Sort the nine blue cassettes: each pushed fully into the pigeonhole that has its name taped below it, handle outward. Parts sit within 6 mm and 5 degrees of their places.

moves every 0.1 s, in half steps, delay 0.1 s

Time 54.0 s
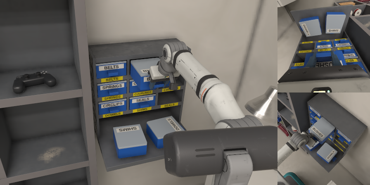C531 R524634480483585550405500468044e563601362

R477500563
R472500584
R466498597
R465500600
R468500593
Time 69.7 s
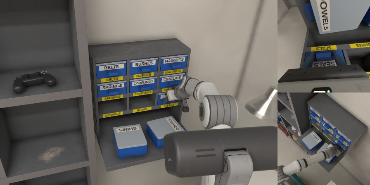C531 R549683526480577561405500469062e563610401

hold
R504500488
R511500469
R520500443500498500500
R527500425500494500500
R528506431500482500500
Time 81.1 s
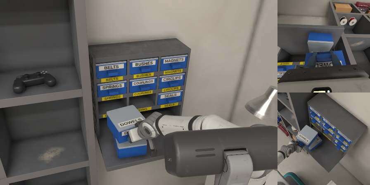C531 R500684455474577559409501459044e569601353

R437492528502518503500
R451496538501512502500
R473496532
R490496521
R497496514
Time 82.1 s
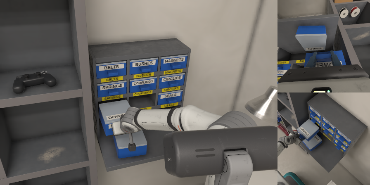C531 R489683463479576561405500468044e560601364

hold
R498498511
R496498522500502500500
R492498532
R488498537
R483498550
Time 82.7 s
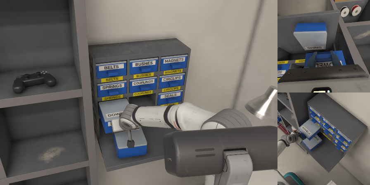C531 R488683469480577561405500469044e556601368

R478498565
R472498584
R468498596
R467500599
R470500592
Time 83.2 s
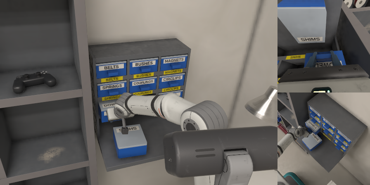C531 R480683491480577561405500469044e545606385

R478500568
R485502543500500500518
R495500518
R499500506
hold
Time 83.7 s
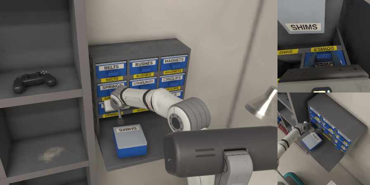C531 R477683502480577561405500469054e540610393

hold
hold
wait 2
R506500484
R513500465
R523498437502498499500
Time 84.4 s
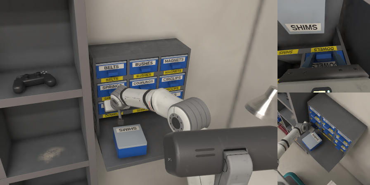C531 R478684500480577561405500469062e542608391

R532500419502492499540
R539504429503476493540
R539508455505462489540
R534514482504456488500
R528512498505456489500
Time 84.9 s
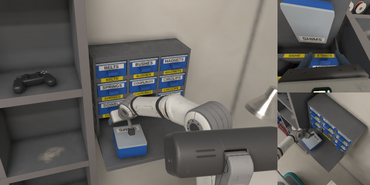C531 R486685484472576559413506451087e552603378

R525512505507456488500
R525510505507454486500
R524508503506452487500
R524510503508448487500
R528514503510444486500
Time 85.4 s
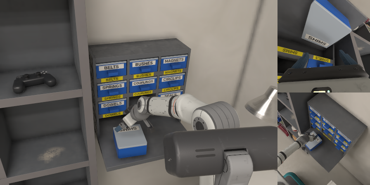C531 R492687485459577549438516423104e554603380

R530514502509440484500
R531514503508436483500
R533516502509436482500
R535516503511438483500
R537514502509438484500
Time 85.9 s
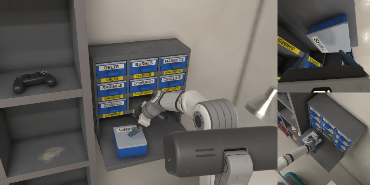C531 R501691485449581529490528405104e556605387

R537516502509438484500
R538518503511438483500
R541518504511438483500
R537522505507444486500
R524526503506456487500
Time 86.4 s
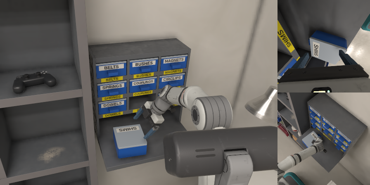C531 R512696486451587505552533421104e557609399

R504536502503472491500
R484550498502486496500
R478546500
R486526500
R496508498
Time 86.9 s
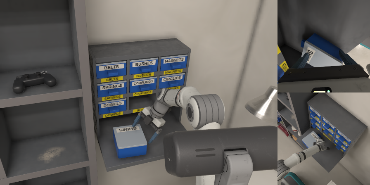C531 R511706487455590498567532433104e554612405

hold
R500500500
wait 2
R500502500
R502504499500502500500
R502504496500510500500
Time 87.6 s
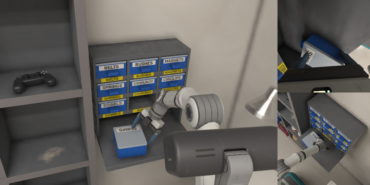C531 R511707486455589498567532433104e554612405

R504504492499520498500
R504504485499534498500
R507504481499548498500
R508504476497556499500
R508504476497556499500
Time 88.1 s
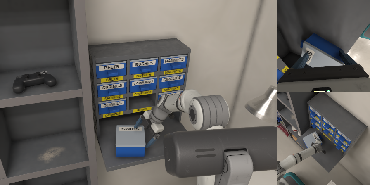C531 R512707483457589512545533417105e555609398

R505504475497556499500
R503504476499558498500
R501504476497558499500
R499504477497558499500
R496504479497558499500
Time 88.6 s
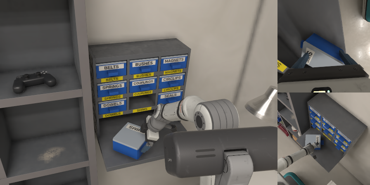C531 R513707478468589532498533406105e556604385

R493504478497558499500
R491504482497556499500
R490504485497554499500
R488504489498556501500
R486504490498558501500
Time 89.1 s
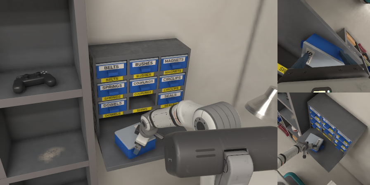C531 R510707473490589544448533421105e554603378

R484504491498558501500
R484504494498556501500
R486504497498550501500
R488502501497540502500
R501488504497514507500
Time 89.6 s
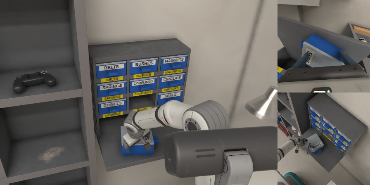C531 R507707472510589545420534450104e548604381

R514472510496488512460
R529462514495470518460
R534464518496460519460
R535472520496458519467
R535486517496458519500
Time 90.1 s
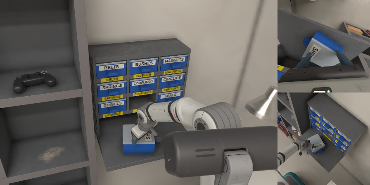C531 R514699476487591540429520432077e556603377

R534500518496458519500
R537506519496456519500
R538504518497452521500
R541504518497448524500
R545504521498444526500
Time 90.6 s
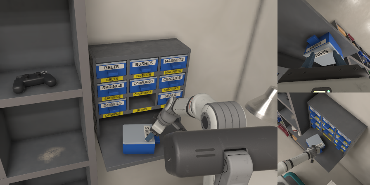C531 R524700480456587524460506408062e561604385

R547504520498446526500
R542504516498452523500
R534502511498464518500
R519502507498478511500
R507502503
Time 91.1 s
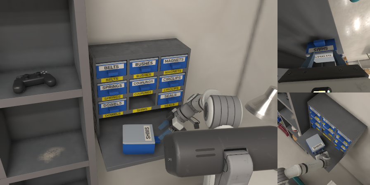C531 R534701484436577502496499400062e567610401

hold
hold
R503500508499496496500
R503504515501490490500
R498520518501488490500
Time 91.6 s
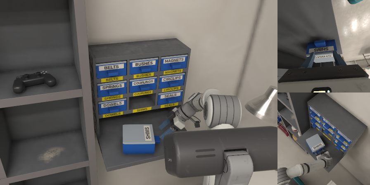C531 R534701486438579499500499400062e566611403

R491538516500490493500
R485556510499494496500
R478566503501498497500
R477560498
R482544498
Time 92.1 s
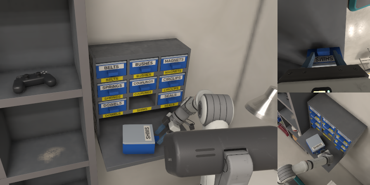C531 R530715488441581496505499400062e564615412

R490524499
R494508499
hold
hold
R500500500500500500471
hold
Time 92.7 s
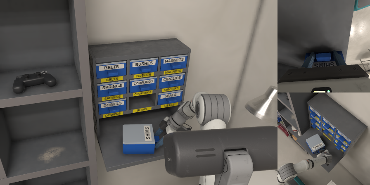C531 R529718487441581496505499400062e564616413

hold
hold
hold
hold
hold
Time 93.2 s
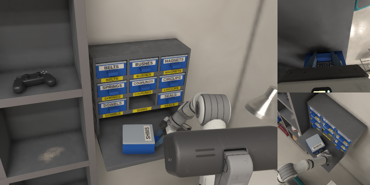C531 R529718488441581496505499400044e564616413

hold
R500484500
R501466497500502500500
R503438486501508502500
R507420471499518503500
R509420448499532503500
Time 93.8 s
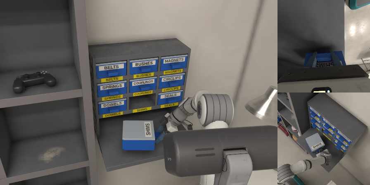C531 R529707485441581501498500400044e564611404

R511432433498544501500
R510442431498552501500
R510448438500556500500
R507458452500558500500
R505464463500560500500
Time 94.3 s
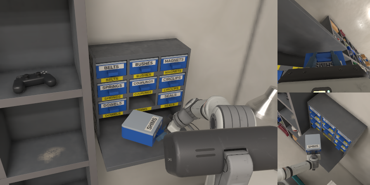C531 R531692469449581528452500412044e564601370

R501470476499562503500
R497470481499560503500
R494474487500556500500
R493476493500552500500
R485478510501546502500
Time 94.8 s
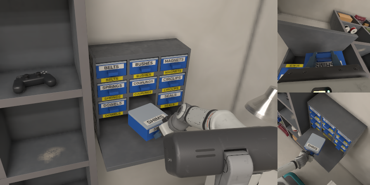C531 R531686465469581549416500446044e565601352

R478480536501538502500
R477486549501526502500
R483494543501514502500
R490496528
R493496519
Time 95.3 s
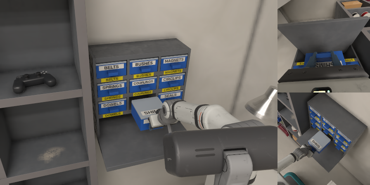C531 R526682474481581556405500468044e564601358

R497498509
R499498503
R500498500
hold
hold
hold
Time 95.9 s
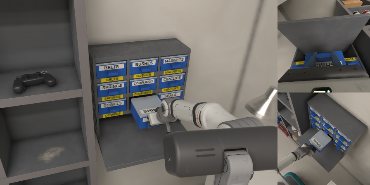C531 R526682475481581556405500468044e564601360

R498500511
R494502523
R492502532
R490500535502498499500
R483498547
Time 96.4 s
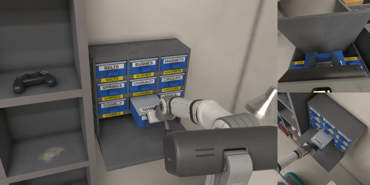C531 R524683481481581555405500468044e562601366

R478498560
R472500581
R468498593
R467500599
R470500589
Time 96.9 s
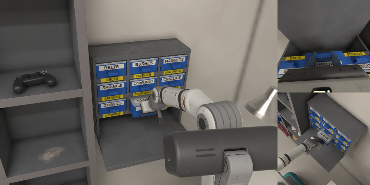C531 R517683503481581555405500467044e555605386

R478500565
R486500540500502500518
R495500518
R497500507500500500500
R500500500
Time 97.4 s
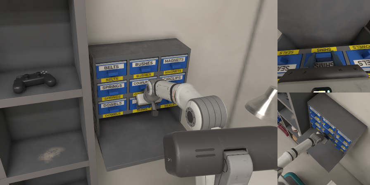C531 R513683513482581555405500468058e552608395

hold
hold
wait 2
R506500484
R512498463
R522492435
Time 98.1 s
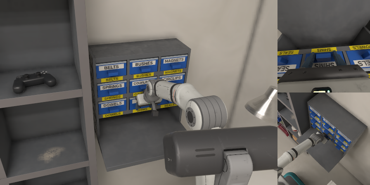C531 R514684511481581555405500468062e553607392

R531490412496500498500
R535480400493500497500
R532472404491500497500
R523476427491502497500
R514484452492502498500
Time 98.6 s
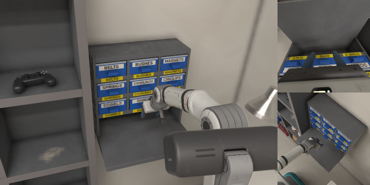C531 R521679490483583553405501468062e559602374

R507494478
hold
R502500499
hold
hold
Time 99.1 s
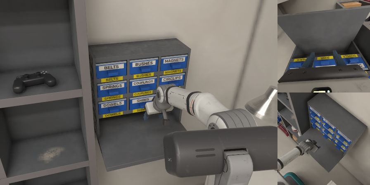C531 R523677484484585550405500469062e561601369

hold
hold
hold
hold
hold
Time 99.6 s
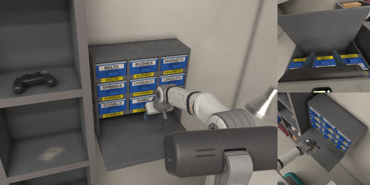C531 R523677484484585550405500469062e561601369

hold
hold
hold
hold
hold
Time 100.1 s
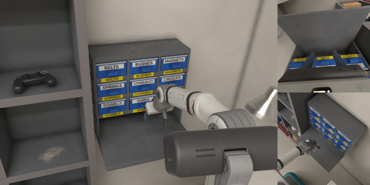C531 R523677484484585550405500469062e561601369

done
